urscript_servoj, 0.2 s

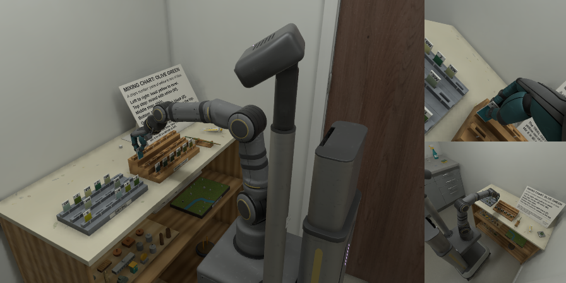R joints 27 2 23 101 4 34 -7, 538 -12 923, 12 0 -99, 99 0 12, 0, tips 13 36 104, 17 44 105, 3 44 105. Torso joints 348. Base. Camera -280 794 1535, 47 -75 -46, -86 -51 -3
servoj([0.4661, 0.0308, 0.4003, 1.7569, 0.0722, 0.5950, -0.1148])
rq_move(255)
set_thumb([0.013, 0.036, 0.104])
set_index([0.017, 0.044, 0.105])
set_middle([0.003, 0.044, 0.105])
set_torso([0.348])
set_base([0.000, 0.000, 0.0000])

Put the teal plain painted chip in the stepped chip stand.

servoj([0.5099, 0.0446, 0.3670, 1.7822, 0.1639, 0.5676, -0.2535])
set_thumb([0.018, 0.067, 0.084])
set_index([0.016, 0.021, 0.092])
set_middle([0.004, 0.032, 0.098])
